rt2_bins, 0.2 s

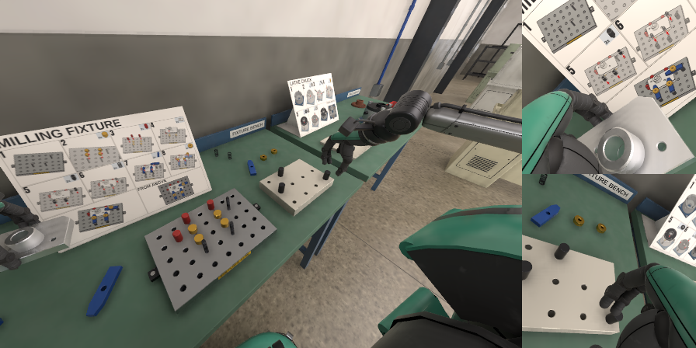R 383 -418 174, 0 0 -100, 98 -17 0, 40, tips 15 19 124, 24 74 125, 6 74 125, -10 40 66, -21 39 60. L 485 299 128, 0 1 -100, -100 -8 0, 78, tips 15 0 125, 24 -94 125, 6 -94 125, -10 -42 56, -22 -42 51. Base. Head -26 35. Camera 121 -39 476, 67 -36 -65, -44 -90 4

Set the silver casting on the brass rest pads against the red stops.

0 128 128 128 128 128 128 150 128 128 128 128 128 128 128 128 128 128 128 128 128 128 128 126 115 128 127 128 98 86 128 128 128 128 128 128 128 128 128 128 128 128 128 128 128 128 128 128 128 128
